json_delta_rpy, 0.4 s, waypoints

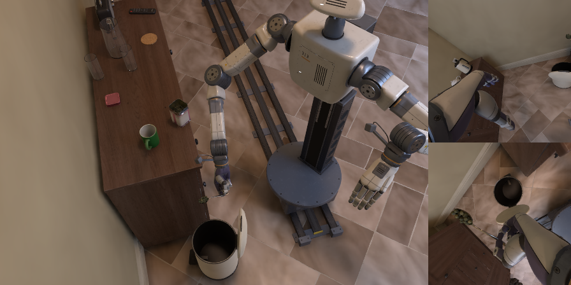R 631 -15 819, 41 87 -29, 6 -34 -94, 0, tips 18 37 105, 20 48 107, 7 45 63, -10 43 56, -22 41 51. L 421 429 1209, 0 0 -100, -100 0 0, 96, tips 15 12 123, 21 -106 124, 4 -106 125, -13 -107 122, -28 -104 102. Base. Camera 1092 549 2323, -34 -44 -83, -72 69 -7

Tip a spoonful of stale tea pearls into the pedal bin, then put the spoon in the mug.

{"right": {"position": {"x": -2.0, "y": -4.1, "z": -77.1}, "rotation": {"roll": -0.3, "pitch": -0.4, "yaw": 2.2}, "thumb": {"thumb_x": 1.5, "thumb_y": 14.4, "thumb_z": -8.7}, "index": {"index_x": 1.8, "index_y": -11.1, "index_z": -7.4}, "middle": {"middle_x": 0.0, "middle_y": 0.0, "middle_z": -0.1}, "ring": {"ring_x": -0.2, "ring_y": 0.3, "ring_z": -0.3}, "little": {"little_x": 0.6, "little_y": -0.7, "little_z": 0.1}}, "left": {"position": {"x": -0.1, "y": 0.1, "z": -0.1}}, "base": {"forward": -0.1, "left": -0.2, "turn_left": 0.0}}
